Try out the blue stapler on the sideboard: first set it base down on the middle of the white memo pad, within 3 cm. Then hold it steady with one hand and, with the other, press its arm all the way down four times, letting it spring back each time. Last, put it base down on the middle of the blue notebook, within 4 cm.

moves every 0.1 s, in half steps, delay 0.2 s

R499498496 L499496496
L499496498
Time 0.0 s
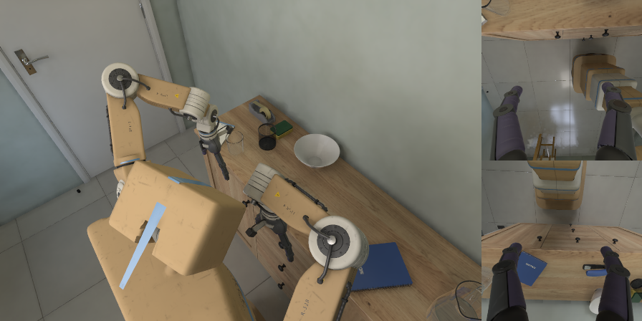C549 R507717364500600500442500581126t500426646i500574647e534638319 L460719440500600500558500419126t500575646i500426647e411623431

L499494506502498496500
L499490520504494492500
L497484534505490489500e476502497
L494478548507486485500e468502495
L490474560509482482500e456508496
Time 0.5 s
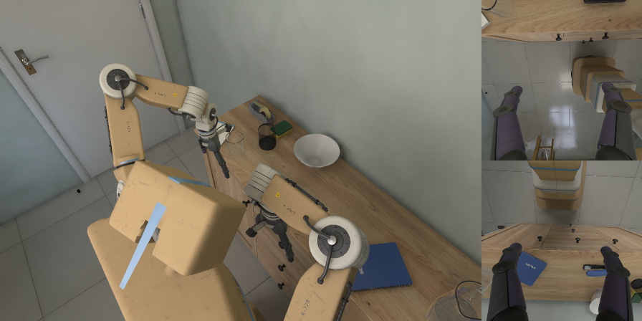C549 R508717364500600500442500581126t500426646i500574647e534638319 L460718444504600502561499421126t500575646i500426647e407624431

L484472572511480478500e448514495
L474472583514476474500e439520493
L466472589514474474500e436528495
L458478594515472473500e434538496
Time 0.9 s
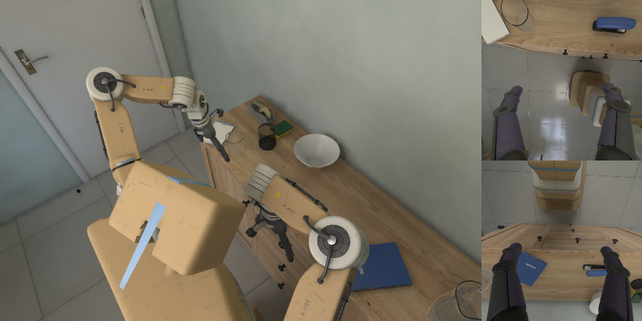C549 R508717364500600500442500581126t500426646i500574647e534638319 L458713459518598510571494430126t500575646i500426647e395626429

L450486597515472473500e434548496
L446498591514474474500
L443512587512474475500
L446526583511474478500e454574507
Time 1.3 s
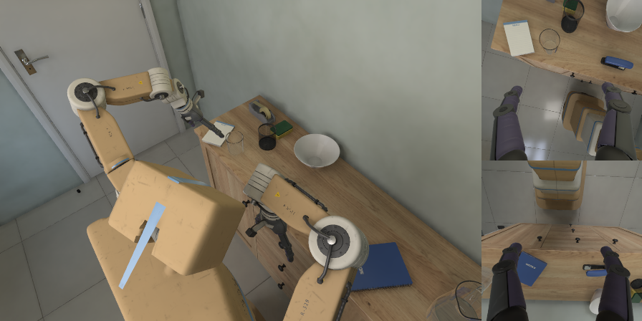C549 R507717364500600500442500581126t500426646i500574647e534638319 L447710483537589526582482446126t500575646i500426647e380636428

L451540577511476480500e466584514
L464552568509480484500e480582516
L476560560509484489500e496580522
L490562553508488494500e507572524
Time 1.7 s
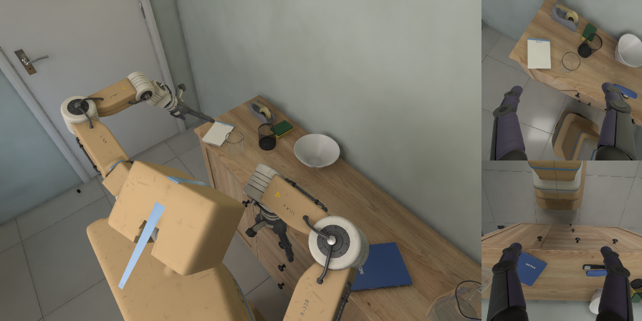C549 R507717364500600500442500581126t500426646i500574647e534638319 L437717499544582537586473458126t500575646i500426647e373653430

L505560550511492498500e519566528
L514554546511494502500e528558530
L522544543513498505500e539546532
L525532541513500508500
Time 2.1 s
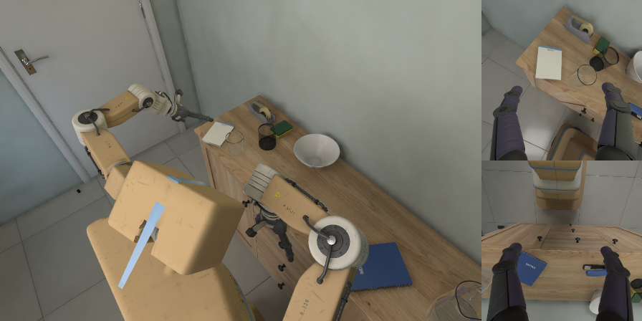C549 R508717364500600500442500581126t500426646i500574647e535638318 L436731512544578545588471462126t500575646i500426647e376667435

L528518541516502509500
L527508540518502512500e544522526
Re495498503 L523496537516502513500e545504523
L520486537516502513500e541498521
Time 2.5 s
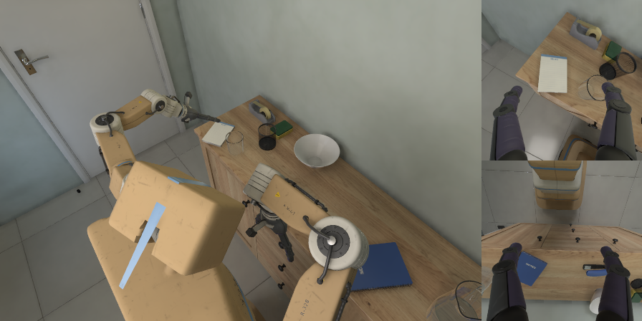C549 R508717364500600500442500581126t500426646i500574647e535638319 L442738522540576552589480459126t500575646i500426647e384673441

L518474541519502514500e541494521
L513474533515502511500e532494515
L507480522513500508500e525494512
L506482515509500506500e520494508
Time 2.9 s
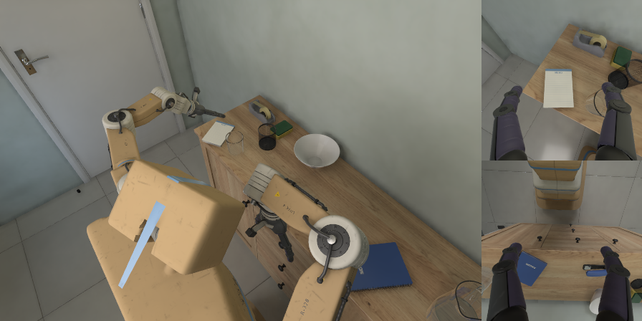C549 R508717364500600500442500581126t500426646i500574647e534638319 L446735531534573560589495456126t500575646i500426647e391672444

L503486508505500504500
hold
hold
hold
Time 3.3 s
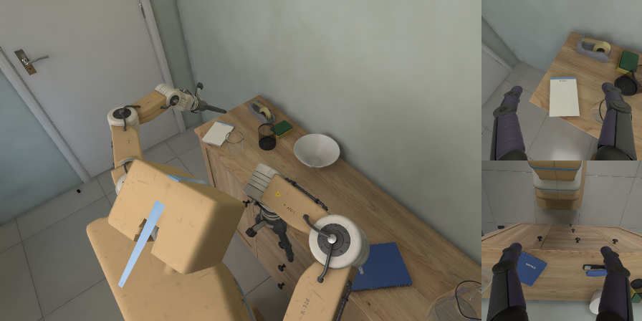C549 R508717364500600500442500581126t500426646i500574647e535638319 L447733534531571563590500455126t500575646i500426647e393671445

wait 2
L500492493
hold
L498492494
hold
